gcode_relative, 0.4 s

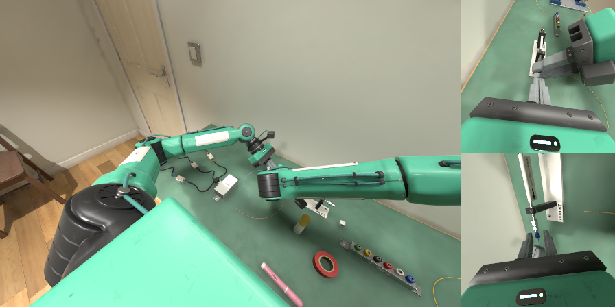R 550 132 63, 77 0 -64, -64 0 -77, 22. L 555 169 66, -2 -82 -57, -100 3 0, 1. Base. Camera 120 56 554, 57 47 -68, 63 -77 0

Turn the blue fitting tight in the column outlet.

T1 G91 G1 X2.5 Y0.5 Z0.5 A-0.2 B31.7 C-0.1 S22.3
T2 G91 G1 X0.0 Y0.0 Z0.0 A0.0 B0.0 C0.0 S4.7
